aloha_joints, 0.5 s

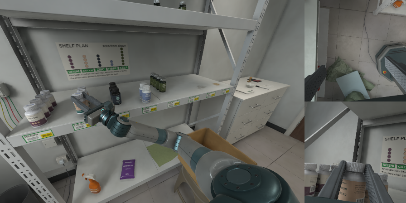R joints 46 33 -44 124 -18 -43 -116, 717 -101 878, 87 36 33, 38 -92 -1, 42. L joints -19 146 19 48 138 -115 -11, 504 552 1104, 0 0 -100, 0 -100 0, 128. Torso joints 603. Base. Head -40 28. Camera 125 -57 1107, 68 -57 -46, -64 -77 0
[-0.323, 2.543, 0.331, 0.843, 2.404, -2.010, -0.193, 1.00, 0.806, 0.584, -0.772, 2.159, -0.319, -0.752, -2.027, 0.32, 0.603, 0.000, 0.000, 0.000, -0.700, 0.480]

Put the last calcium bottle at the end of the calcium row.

[-0.325, 2.544, 0.331, 0.839, 2.405, -2.012, -0.195, 1.00, 0.775, 0.572, -0.765, 2.127, -0.360, -0.702, -2.019, 0.25, 0.603, 0.000, 0.000, 0.000, -0.699, 0.480]
